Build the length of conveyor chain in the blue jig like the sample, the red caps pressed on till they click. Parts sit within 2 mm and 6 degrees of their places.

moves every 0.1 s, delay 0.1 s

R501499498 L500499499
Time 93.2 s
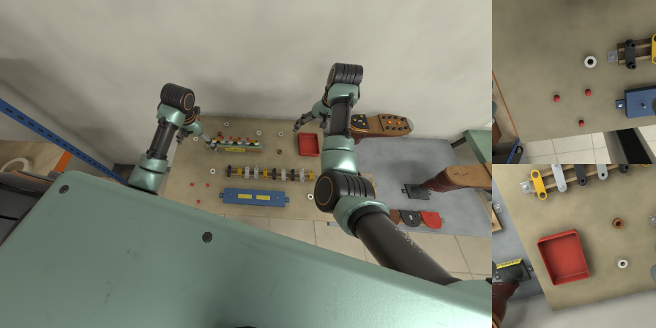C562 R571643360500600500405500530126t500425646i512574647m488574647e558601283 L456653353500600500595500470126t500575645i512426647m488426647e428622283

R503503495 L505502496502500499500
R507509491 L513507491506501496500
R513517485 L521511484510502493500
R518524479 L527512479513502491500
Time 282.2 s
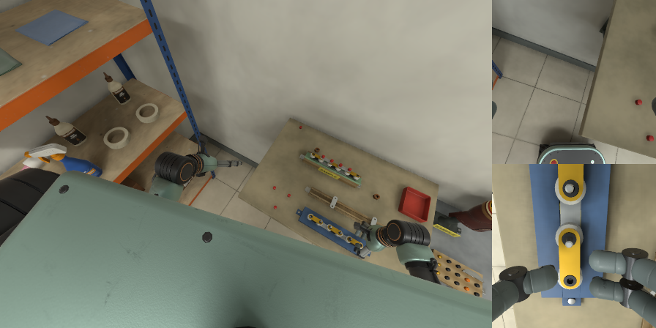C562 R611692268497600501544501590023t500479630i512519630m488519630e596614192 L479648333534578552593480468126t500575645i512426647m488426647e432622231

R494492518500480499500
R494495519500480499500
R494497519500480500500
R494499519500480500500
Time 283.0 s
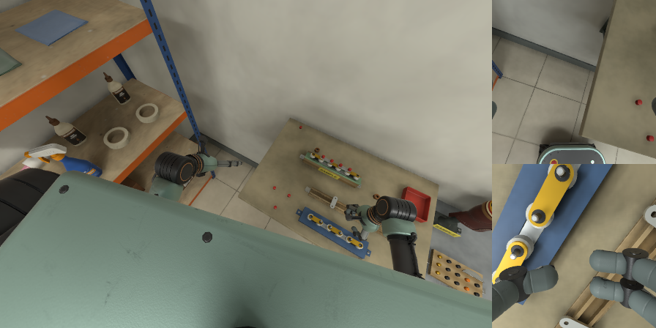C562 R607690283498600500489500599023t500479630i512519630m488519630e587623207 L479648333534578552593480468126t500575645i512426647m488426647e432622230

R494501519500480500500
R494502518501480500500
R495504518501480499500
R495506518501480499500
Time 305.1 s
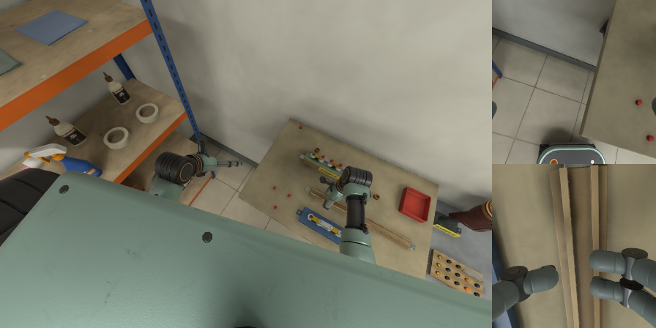C562 R593698309500600501556499583022t500480630i512519631m488519631e569627234 L479648333535578552593480468126t500575645i512426647m488426647e433622230

B495507506
B486518515
B476531525
B469541533
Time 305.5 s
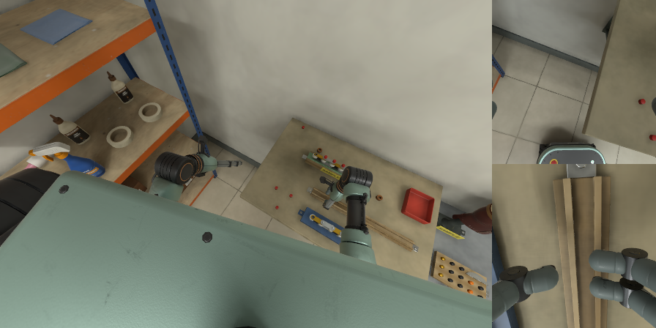C562 R592699309499600501556500583022t500480630i512519631m488519631e563627233 L478648332534578552593481469126t500575645i512426647m488426647e426622227

B465547537
B465547537
B469541533
B476531526
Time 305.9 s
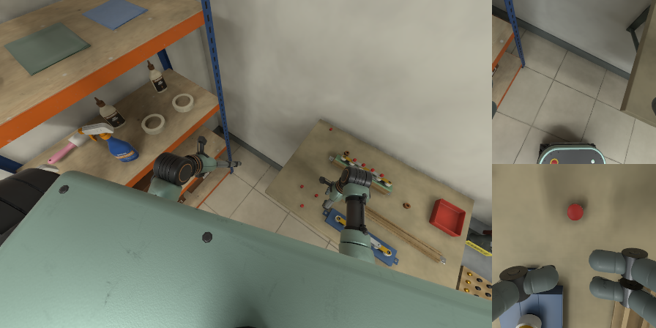C562 R594697309500600501556499583022t500480630i512519631m488519631e570628234 L480648332535578552593480468126t500575645i512426647m488426647e433622230

B486517515
hold
hold
R503502502
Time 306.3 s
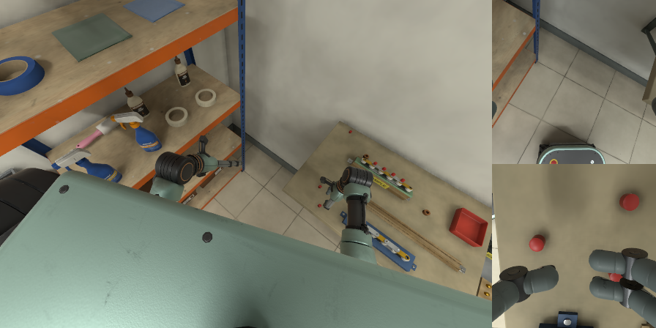C562 R595697310500600501556499583022t500480630i512519631m488519631e572627235 L481648333535578552593480468126t500575645i512426647m488426647e436622231

hold
hold
hold
hold
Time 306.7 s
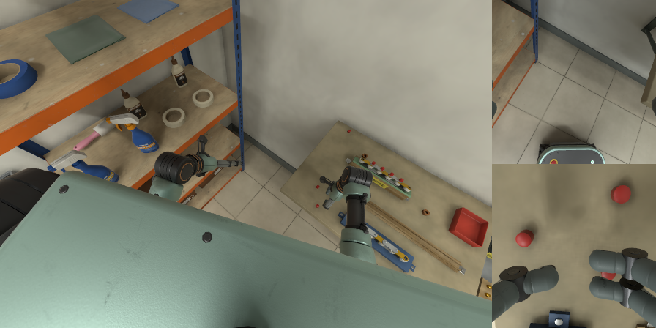C562 R593698309500600501556500583022t500480630i512519631m488519631e568627234 L479648333534578552593480469126t500575645i512426647m488426647e432622229

hold
hold
hold
R498499508500502500500
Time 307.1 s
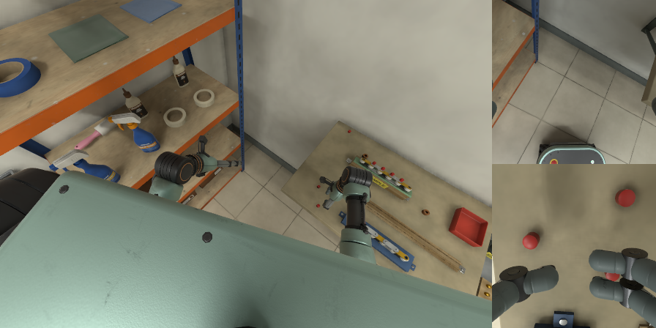C562 R593698310500600501556499583022t500480630i512519631m488519631e569627234 L479648333534578552593480468126t500575645i512426647m488426647e432622230

R494498518500505500500
R491500528500508500500
R491503533499509499500
R493505529499508499500
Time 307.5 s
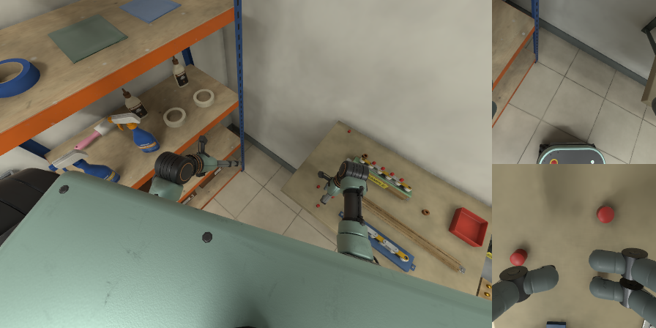C562 R591698318499600501562500578022t500480630i512519631m488519631e568625245 L479648333534578552593480468126t500575645i512426647m488426647e433622230

R495504522500506500500
R498503510
hold
hold
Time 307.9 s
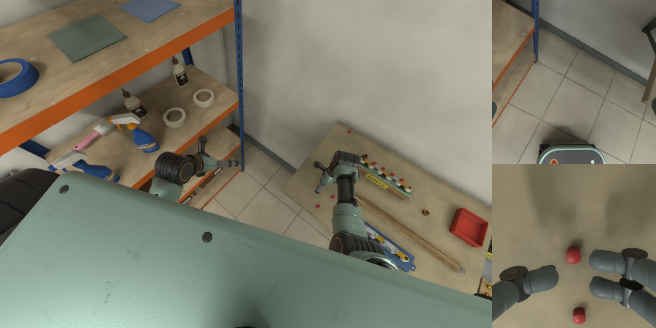C562 R590700326500600500567500574022t500480630i512519631m488519631e567623251 L479648332534578552593480469126t500575645i512426647m488426647e432622229

hold
hold
hold
R499503499
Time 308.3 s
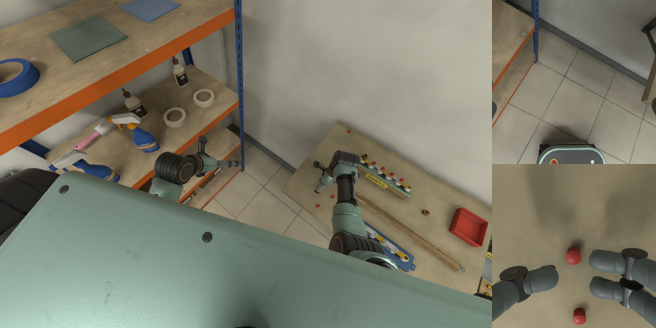C562 R590700326500600500567500574022t500480630i512519631m488519631e567623252 L479648333535578552593480468126t500575645i512426647m488426647e433622230

R497507498
R497511498
R499513499
R500511499
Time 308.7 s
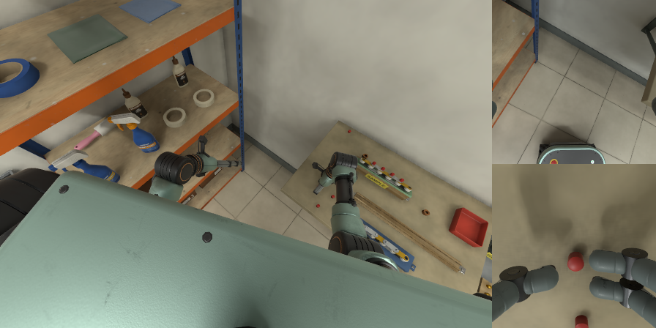C562 R589704325500600500567500574022t500480630i512519631m488519631e567622253 L479648333535578552593480468126t500575645i512426647m488426647e433622230

R500508499
R500504499
hold
hold
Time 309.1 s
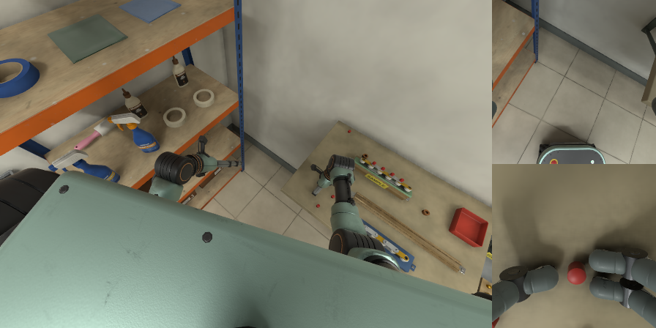C562 R589707325500600500567500574022t500480630i512519631m488519631e568622253 L479648333534578552593480468126t500575645i512426647m488426647e432622230

Rt500505500i500495500m500495500
hold
Rt500505500i500495500m500495500
Rt500503500i500495500m500495500
Rt500503500i500495500m500495500
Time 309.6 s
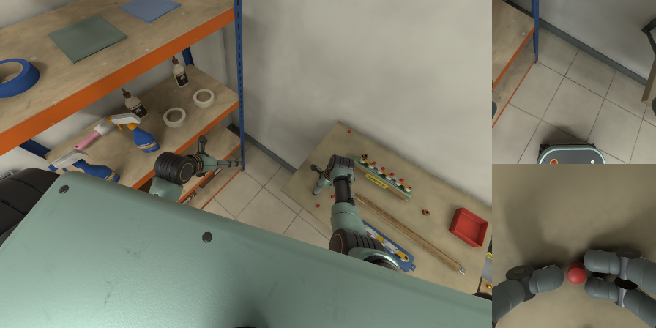C562 R589707325500600500567500574012t500485630i512514631m488514631e568622253 L479648333535578552593480468126t500575645i512426647m488426647e433622230

Rt500503500i500495500m500495500
Rt500503500i500495500m500495500
Rt500499500i500499500m500495500
Rt500500499i500499499m500499499
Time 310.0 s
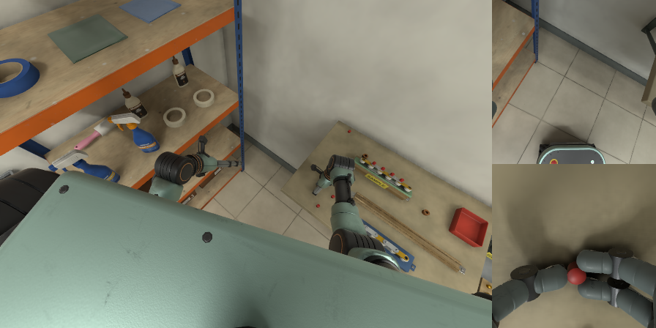C562 R589707325500600500567500574005t500487630i512510631m488509631e568622253 L479648333535578552593480468126t500575645i512426647m488426647e433622230

Rt500502498i500498498m500499499
Rt500504498
hold
hold
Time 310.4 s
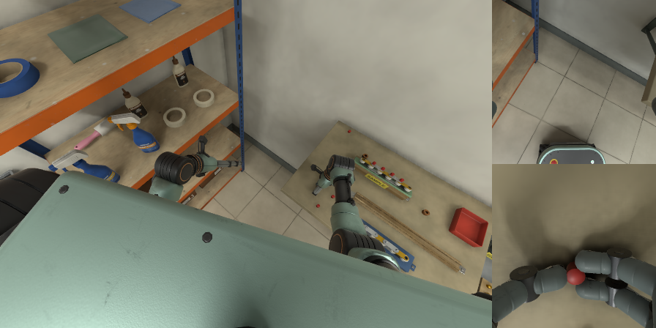C562 R589707325500600500567500574004t500487629i512509630m488509631e568622253 L479648333535578552593480468126t500575645i512426647m488426647e433622230

Rt500502499
Rm500498499
hold
Ri500498499
R500498500
